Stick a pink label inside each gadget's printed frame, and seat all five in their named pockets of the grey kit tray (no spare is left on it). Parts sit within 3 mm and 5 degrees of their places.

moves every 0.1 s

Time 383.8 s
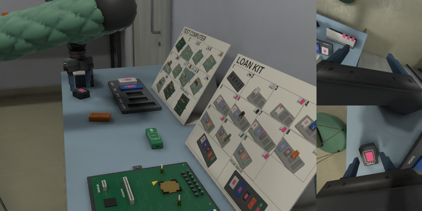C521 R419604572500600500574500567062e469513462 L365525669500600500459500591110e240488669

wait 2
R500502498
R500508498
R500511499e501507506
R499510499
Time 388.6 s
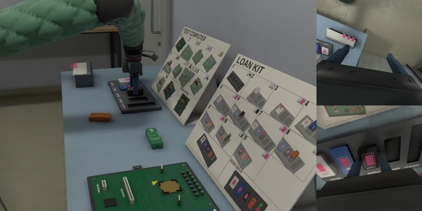C521 R474607572500600501527501404048e468507452 L365525669500600500459500591110e240488669

hold
hold
R499500499500500500510
hold
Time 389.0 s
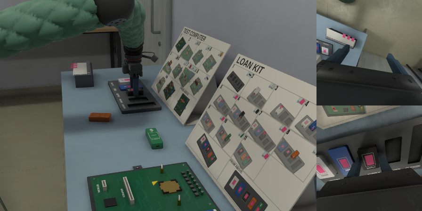C521 R474607572500600500527500404049e468508453 L365525669500600500459500591110e240488669

hold
hold
R500497498
R500489498
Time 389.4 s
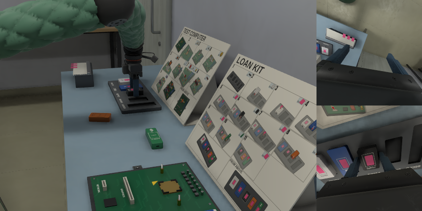C521 R474608572500600500527500404058e468508453 L365525669500600500459500591110e240488669

R498480500500499500500
R493473504500494500500
R486472509500486500500
R476479517500474500500e498497520
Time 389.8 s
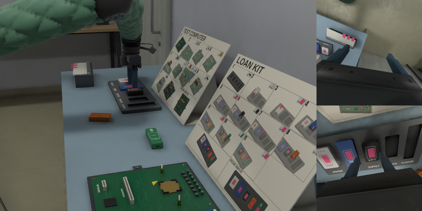C521 R471598574500600500537500407058e467504453 L365525669500600500459500591110e240488669

R468488524500464500500e499502527
R465493527500460500500e499505531
R465494527500459500500e499508533
R465493527500459500500
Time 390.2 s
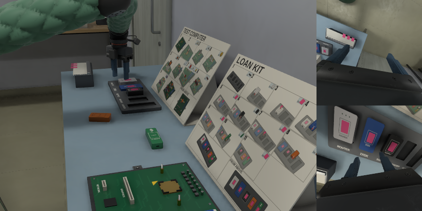C521 R457594585500600500581500442058e466504464 L365525669500600500459500591110e240488669

R465493526501459500500
R464493526501459500500
R463494527500459500500
R464494527500459500500e494509537
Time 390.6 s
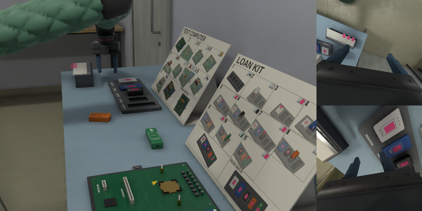C521 R441592597500600500600500499058e465508476 L365525669500600500459500591110e240488669

R465494527500459500500
R464493528500458500500
R464493527500458500500
R465493526501459500500
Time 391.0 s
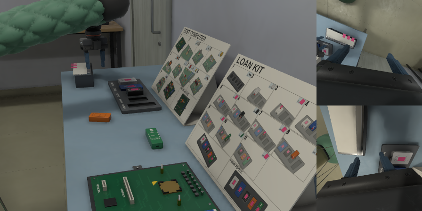C521 R427590610500600500582500557058e462510490 L365525669500600500459500591110e240488669

R464494527501458500500e489511537
R464494527500458500500
R465493527500459500500
R465494526500460500500
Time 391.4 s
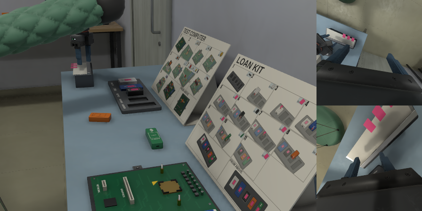C521 R411588622500600500533500594058e457514505 L365525669500600500459500591110e240487669

R468494524500463500500
R474495519500469500500
R479495515501476500500
R486496509501484500500
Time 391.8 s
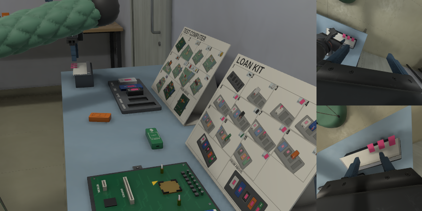C521 R400586631500600500487500599058e452517516 L365525669500600500459500591110e240487669

R492497504500491500500
R496498501500496500500
hold
hold
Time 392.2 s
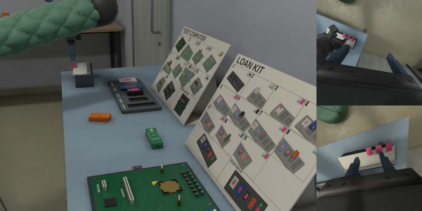C521 R398586633500600500479500598058e451518518 L365525669500600500459500591110e240487669

R500498499
R499499499500500500468
R495506498e497504506
R491513497
R491517496
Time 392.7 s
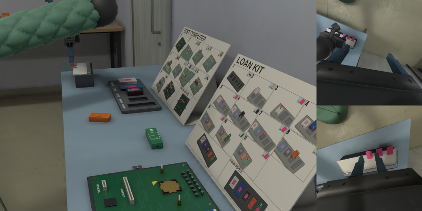C521 R396590632500600500479500598026e450518519 L365525669500600500459500591110e240487669

R493517497
R496514498
R498510498
R500506498
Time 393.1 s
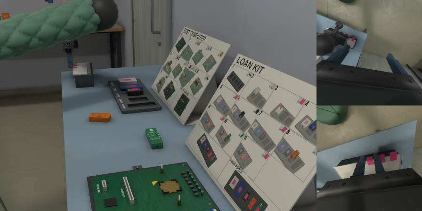C521 R394596632500600500479500598026e450521520 L365525669500600500459500591110e240487669

R500504499
hold
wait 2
R500498498500500500491
hold
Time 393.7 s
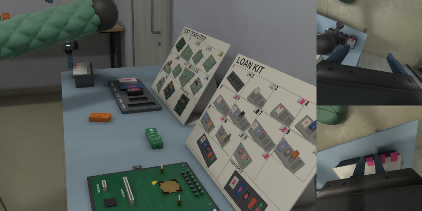C521 R394597632500600500479500598026e450522520 L365525669500600500459500591110e240487669

hold
R499499499
R499498499
R499496499501500500495
R499492499
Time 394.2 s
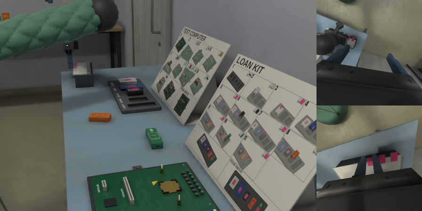C521 R394597632500600500479500598020e451522520 L365525669500600500459500591110e240487669

R500485499500500500500
R502480494
R506476485
R512480472500502500500
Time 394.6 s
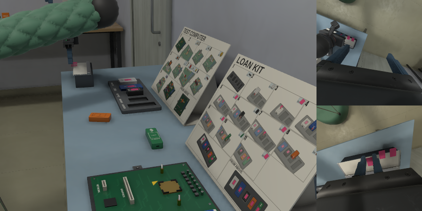C521 R396589629500600500479500598020e452518516 L365525669500600500459500591110e240487669

R517490458500503500500
R521498451500503500500e521498459
R523502448500503501500e521500455
R522502450499503501500
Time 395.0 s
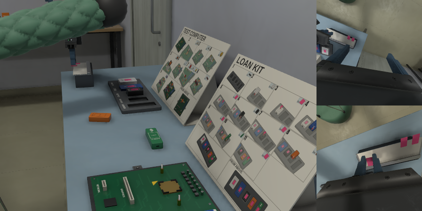C521 R404588610500600501483499599020e461515498 L365525668500600500459500591110e240487669

R522503450499504500500
R522502450500504500500
R522503449500503500500
R523503448499503500500e512503449
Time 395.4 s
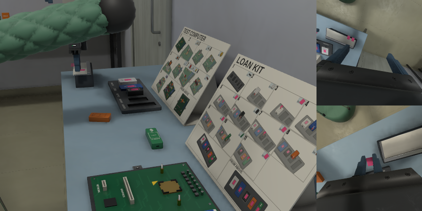C521 R414589589500600501488499599020e468517476 L365525669500600500459500591110e240488669

R523503448499503500500e509502449
R522502450499504500500e507504450
R522503450500504500500e505506448
R523503449500503500500
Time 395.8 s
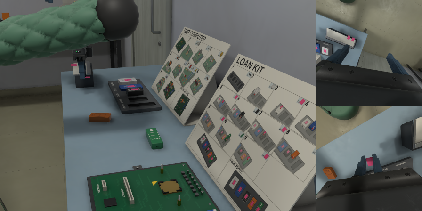C521 R424591568500600501494499600020e471517451 L365525669500600500459500591110e240488669

R523503448499503500500
R523502448499504500500
R522502450500504500500e495507445
R522503449500503500500e492506444
